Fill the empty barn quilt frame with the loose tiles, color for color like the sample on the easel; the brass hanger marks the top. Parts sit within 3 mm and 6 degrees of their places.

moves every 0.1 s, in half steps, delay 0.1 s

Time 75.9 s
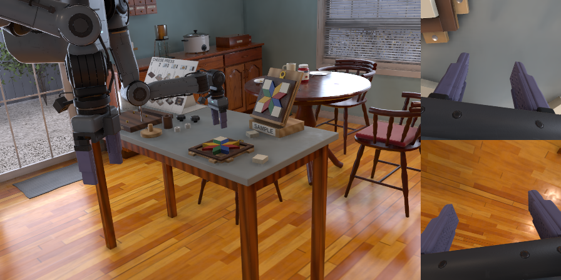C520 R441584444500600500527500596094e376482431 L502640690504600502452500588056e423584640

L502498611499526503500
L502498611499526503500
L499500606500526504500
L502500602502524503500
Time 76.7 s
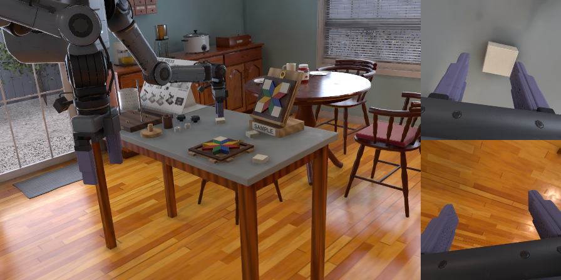C520 R441584445500600500527500596094e376482431 L502641734500600500486500599056e441571669

hold
hold
hold
L503514501500502500500
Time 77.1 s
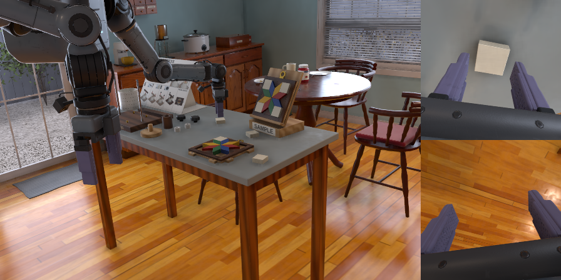C520 R441584444500600500527500596094e376482431 L502641736499600500487500599056e441570671

L503526501
L500528500
L498524501
L498514501
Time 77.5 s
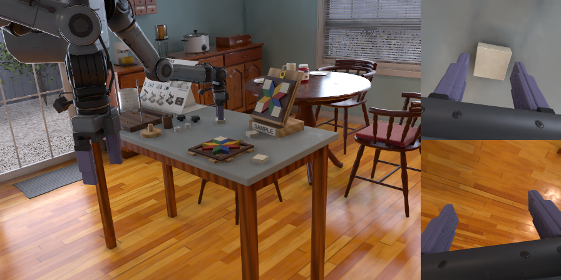C520 R441584444500600500527500596094e376482431 L502646736499600500488500599056e442569672

hold
hold
L500500500499500498460
L500500500499500498460
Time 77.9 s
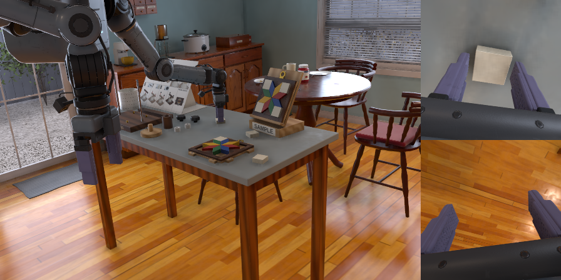C520 R441584444500600500527500596094e376482431 L502648736500600500488500599056e442569672

L500500500500500500460
hold
L500500500500500500460
L500500500500500500490
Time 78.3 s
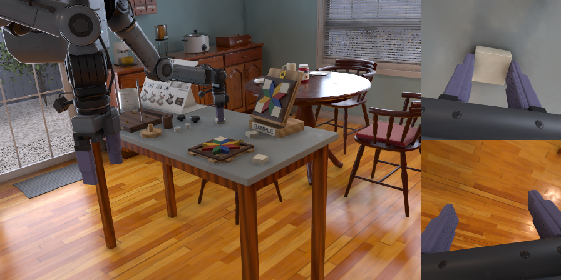C520 R441584444500600500527500596094e377482431 L502648736500600500488500599043e442569672

L500498500500500500490
L500482500500500500490
L500464496
L496456472500494500500
L490458444500488500500
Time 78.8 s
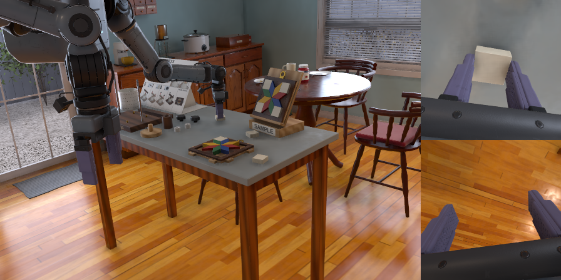C520 R441584445500600500527500596094e377482431 L502642735500600500487500599043e442570671

L483472420500486500500
L479486409498484501500
L478496402498480501500
L479500400498480501500
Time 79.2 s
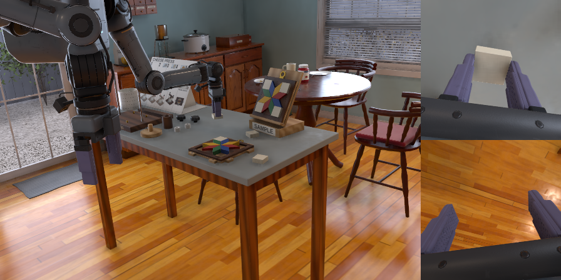C520 R441584444500600500527500596094e377482431 L498636717500600500476500597043e434579656

L479502397498480501500
L480502399500480500500
L479502400500482500500
L477502401498482501500
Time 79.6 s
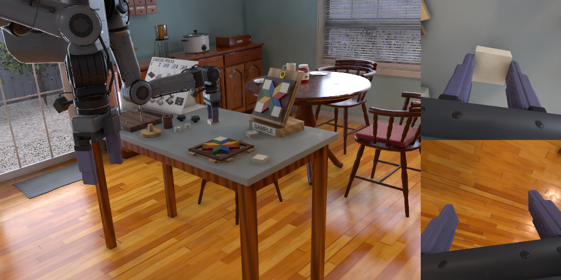C520 R441584444500600500527500596094e377482431 L494636695500600501461500592043e423584642

L480500402498480501500
L480500402500480500500
L480500402500482500500
L480502402498482501500
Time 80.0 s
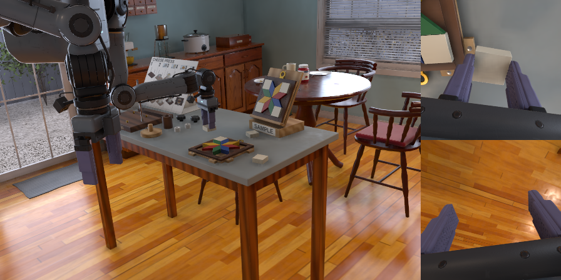C520 R441584444500600500527500596094e377482431 L489636673500600501448499585043e409585633

L480500402497480499500
L480500402497480499500
L481504408498484501500
L483506420500486500500
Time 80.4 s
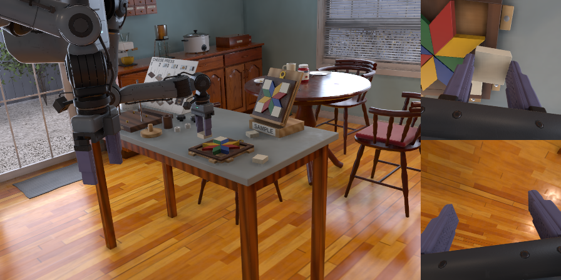C520 R441584444500600500527500596094e377482431 L485636653500600500437500578043e397584631

L488510441500488500500
L490516462498492501500
L497510483
hold
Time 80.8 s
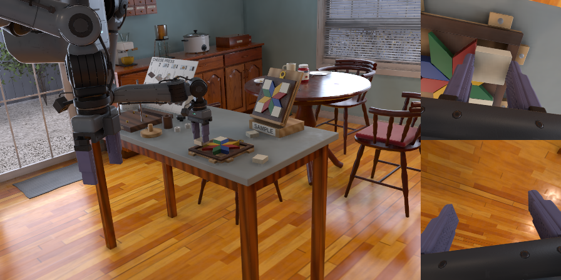C520 R441584444500600500527500596094e377482431 L482639639500600500430500571043e392583634

hold
L500500500
hold
L500504500
L498508501
L498510501
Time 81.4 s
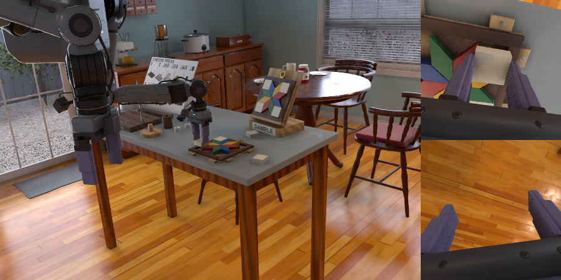C520 R441584444500600500527500596094e376482431 L482640639500600500430500572043e392583634

L498512501
L500512500
L504510500
L506508499
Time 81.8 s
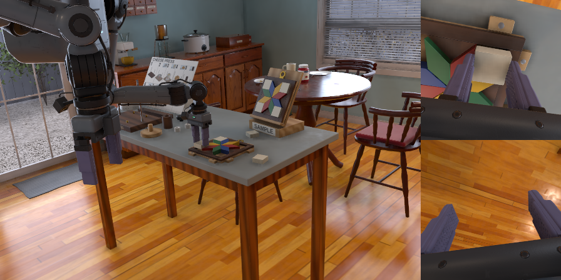C520 R441584444500600500527500596094e376482431 L482642639500600500430500572043e392583633

L504506500
L500506500
L498506501
hold
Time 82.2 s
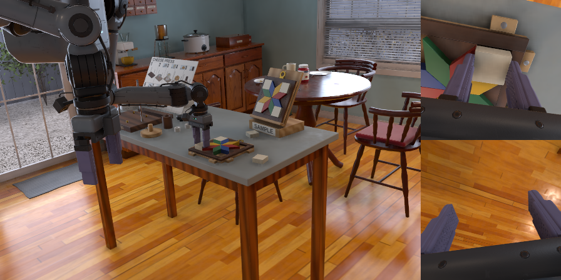C520 R441584444500600500527500596094e376482431 L482644639500600500430500572043e393583633

hold
L499500498
hold
L500500500
L500500500500502500510
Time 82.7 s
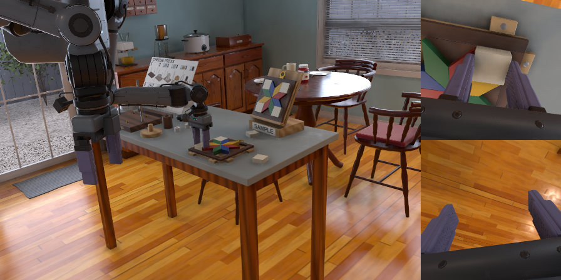C520 R441584444500600500527500596094e377482431 L482644639500600500430500572043e392583633

L500500500500502500507
hold
hold
hold
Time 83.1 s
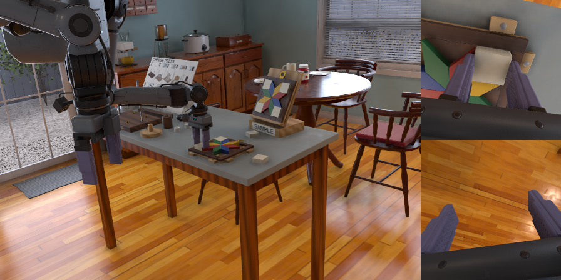C520 R441584444500600500527500596094e377482431 L482644639500600500431500572046e392583633

hold
L503492501
L507480505
L523476517500504500506
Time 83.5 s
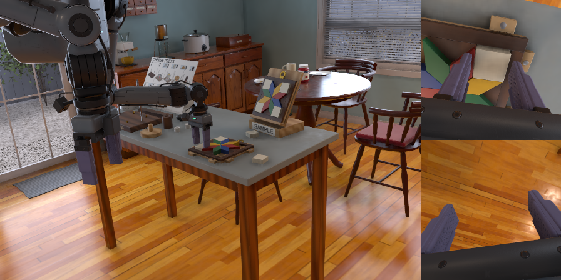C520 R441584444500600500527500596094e377482431 L482643639500600500431500572050e393583633

L546484534500510500500
L567492547500514500500
L576496554500514500500
L579498557502514499500
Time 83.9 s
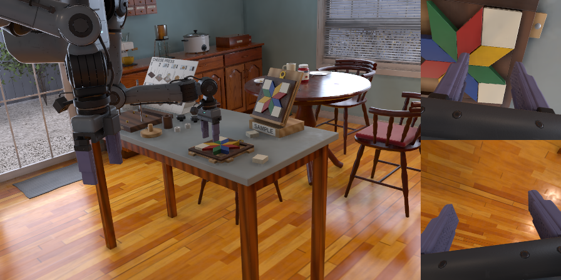C520 R441584444500600500527500596094e376482431 L494640647500600499437500577056e402585633

L579500557502516499500
L582500557500516500500
L582498557500516500500
L579498557502516499500
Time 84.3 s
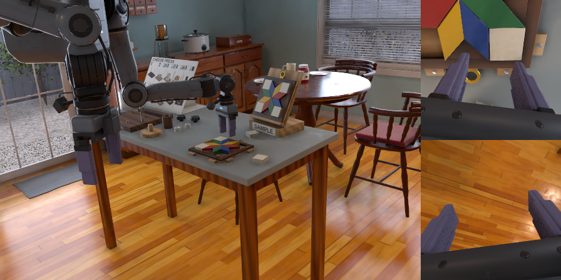C520 R441584444500600500527500596094e376482431 L512640660499600499446500584056e422585636

L578500557502516499500
L576500554499514498500
L572500551499514498500
L560504542502512499500
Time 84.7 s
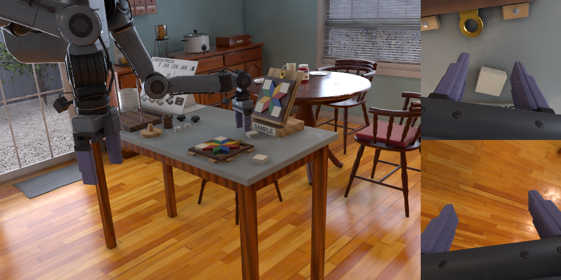C520 R441584444500600500527500596094e376482431 L527640671500600499455500589056e441579643

L543506531502508499500
L526506518
L511504508500502500500
hold
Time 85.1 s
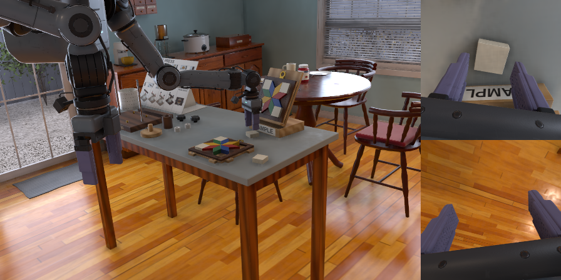C520 R441584445500600500527500596094e376482431 L537641678500600500461500592056e453573648

hold
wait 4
L499500498
hold
hold
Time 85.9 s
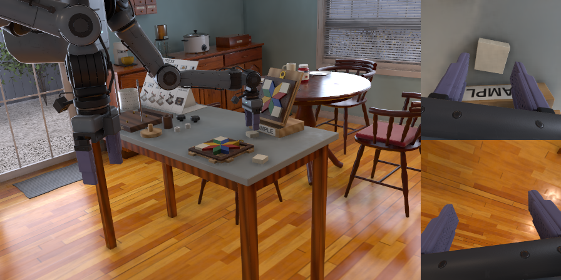C520 R441584444500600500527500596094e377482431 L537641678500600500462500592056e453573648

hold
L498512501
L498526501
L498528501
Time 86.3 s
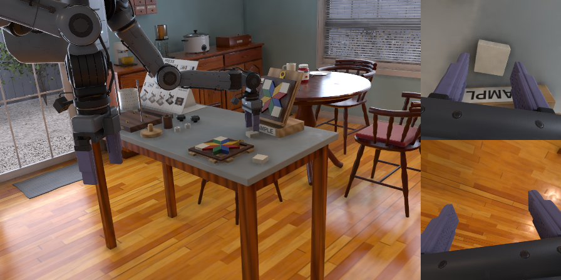C520 R441584444500600500527500596094e377482431 L537642678500600500462500592056e453573648

L500524500501502497500
hold
L497504499500500500500
L500500500
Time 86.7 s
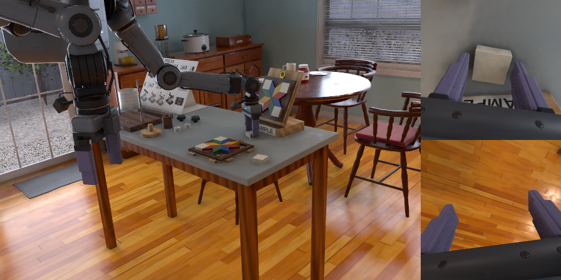C520 R441584444500600500527500596094e377482431 L537647678500600500463500593056e453573648

L500500500500500500460
L500500500500500500460
L500500500500500500460
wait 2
L500500500500500500460
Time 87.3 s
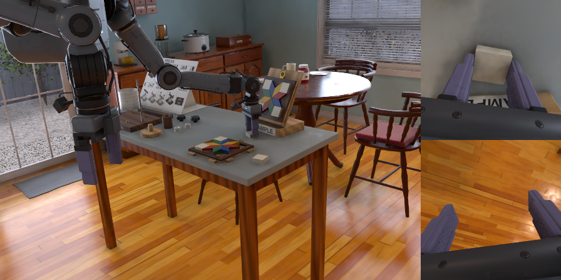C520 R441584444500600500527500596094e376482431 L537647678500600500463500593045e453573648

L500498500500500500490
L500482500500500500490
L497464495500498500490
L489456472500492500500
